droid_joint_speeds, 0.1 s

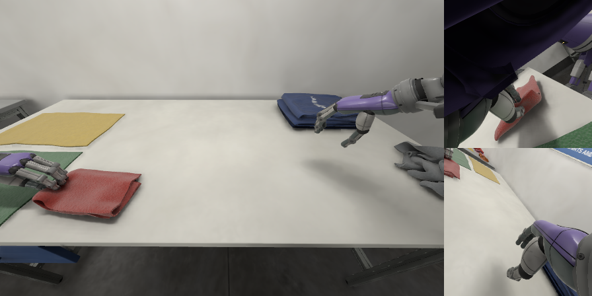R joints 128 78 -80 103 103 -58 -17, 546 -305 931, 12 6 -99, 76 64 13, 56, tips 15 11 124, 21 82 126, 4 82 125, -13 82 122. L joints 111 66 -93 33 160 -115 -116, 446 451 834, 0 -54 -84, 0 84 -54, 9, tips 17 -40 122, 20 -62 124, 4 -65 125, -13 -60 122. Torso joints 276. Base. Head 0 40. Camera 210 0 1167, 77 0 -64, 0 -100 0

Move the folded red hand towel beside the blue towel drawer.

[0.00, 0.00, 0.00, 0.00, 0.00, 0.00, 0.00, 0.42, 0.000, 0.000, 0.000, 0.000, 0.000, 0.000, 0.000, 0.000, 0.000, 0.000, 0.000, 0.000, 0.02, 0.01, 0.00, 0.02, -0.04, 0.02, 0.00, 1.00, -0.002, 0.030, 0.016, 0.001, -0.017, 0.009, 0.000, 0.000, 0.000, 0.000, 0.000, 0.000, 0.000, 0.000, 0.000, 0.00, 0.00, 0.00]
